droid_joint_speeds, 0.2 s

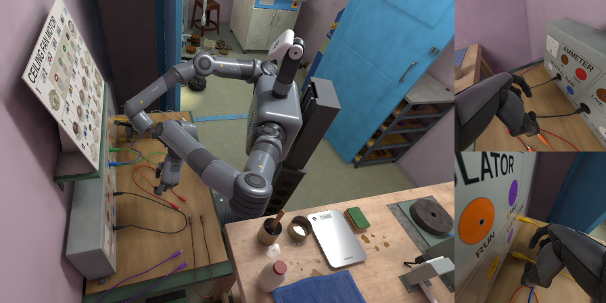R joints 104 9 -119 48 -88 73 -35, 668 22 53, 35 13 -93, 25 -97 -4, 18, tips 17 23 107, 26 71 108, 6 44 75, -13 40 67. L joints 88 101 -85 130 -106 95 -13, 439 327 171, 47 -5 -88, 31 -92 22, 18, tips 17 -22 108, 26 -70 109, 6 -44 75, -13 -40 67. Torso joints 646. Base. Camera 258 825 951, -5 -67 -74, -98 -9 16

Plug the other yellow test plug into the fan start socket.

[-0.31, -0.22, -0.09, -0.50, -0.01, 0.05, 0.01, 0.87, 0.003, 0.029, -0.004, -0.001, -0.020, 0.000, 0.000, 0.000, 0.000, 0.000, 0.000, 0.000, 0.00, -0.02, 0.00, -0.01, 0.00, 0.01, 0.01, 0.81, 0.000, 0.000, 0.000, 0.000, 0.000, 0.000, 0.000, 0.000, 0.000, 0.000, 0.000, 0.000, 0.000, 0.000, 0.000, 0.00]
